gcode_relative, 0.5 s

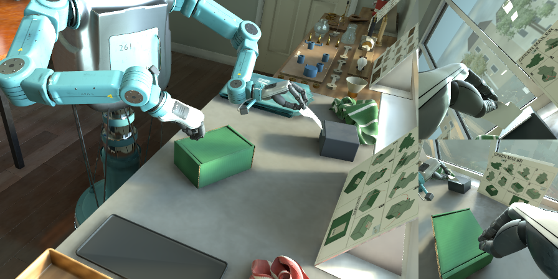R 547 -123 165, -24 44 -87, 88 47 0, 0, tips 14 39 124, 21 48 125, 4 49 125. L 641 282 150, 77 42 -48, -42 -23 -88, 0, tips 15 -41 123, 22 -49 125, 4 -51 124. Base. Camera 1117 -706 688, -55 63 -55, 72 69 8

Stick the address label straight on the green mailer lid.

T2 G91 G1 X-34.5 Y-110.3 Z16.4 A-0.9 B0.4 C-12.3 S0.0
T2 M100 (thumb) 0.1 3.4 1.5
T2 M100 (index) -0.1 -1.6 1.2
T2 M100 (middle) 0.7 -1.5 1.2
